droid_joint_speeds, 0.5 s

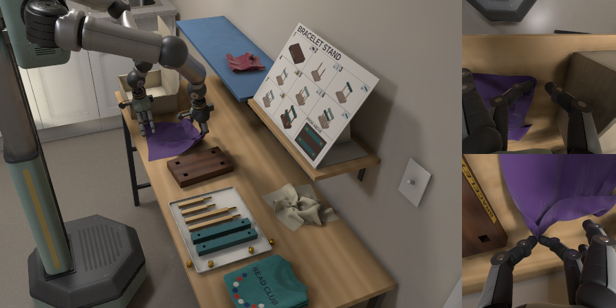R joints 78 20 -123 76 -36 -5 57, 582 -94 81, 18 19 -97, -2 98 19, 1, tips 0 -12 145, 23 77 145, 0 7 146, -23 77 145. L joints 62 22 -115 94 -65 -38 70, 386 142 30, 11 17 -98, 7 98 18, 18, tips 0 19 145, 23 -102 129, 0 -17 146, -23 -102 130. Torso joints 933. Base. Camera 81 -1495 1113, 33 72 -61, 92 -39 3

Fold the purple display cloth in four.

[0.00, 0.00, 0.00, 0.00, 0.00, 0.00, 0.00, 1.00, 0.000, 0.000, 0.000, 0.000, 0.000, 0.000, 0.000, 0.000, 0.000, 0.000, 0.000, 0.000, 0.04, -0.05, -0.06, 0.12, -0.09, -0.19, 0.21, 0.85, 0.000, 0.000, 0.000, 0.000, 0.000, 0.000, 0.000, 0.000, 0.000, 0.000, 0.000, 0.000, -0.001, 0.000, 0.000, 0.000]
